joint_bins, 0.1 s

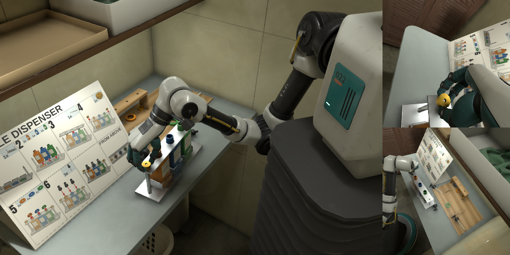R joints 8 7 121 15 -92 -8, 446 -230 138, 0 0 -100, 97 25 0, 13, tips 12 33 123, 27 62 125, 4 60 124, -10 42 56, -22 42 51. Torso joints 449. Base. Camera 496 440 808, -20 -75 -63, -97 26 0

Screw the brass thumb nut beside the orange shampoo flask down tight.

128 123 128 117 129 134 0 128 128 128 128 128 128 128 128 128 128 128 128 128 128 128 128 128 128 128
